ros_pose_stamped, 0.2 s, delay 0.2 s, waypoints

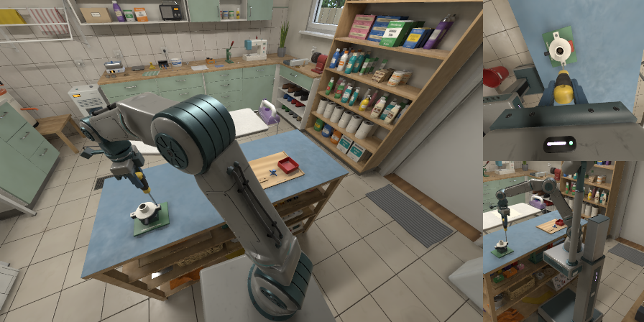R 462 362 252, 0 -1 -100, 100 -7 0, 31. Base. Head -18 44. Camera 1 125 707, 68 -22 -70, -30 -95 0
pose: {position: {x: 0.4621, y: 0.3617, z: 0.2523}, orientation: {x: 0.731, y: 0.683, z: -0.004, w: 0.002}}
gripper: {position: 0.0311}
base: {forward: 0.0000, left: 0.0000, turn_left: 0.000}
head: {pan: -0.308, tilt: 0.770}

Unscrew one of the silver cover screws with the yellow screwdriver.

pose: {position: {x: 0.4631, y: 0.3606, z: 0.2491}, orientation: {x: 0.325, y: 0.946, z: -0.001, w: 0.001}}
gripper: {position: 0.0214}
base: {forward: 0.0001, left: 0.0000, turn_left: -0.001}
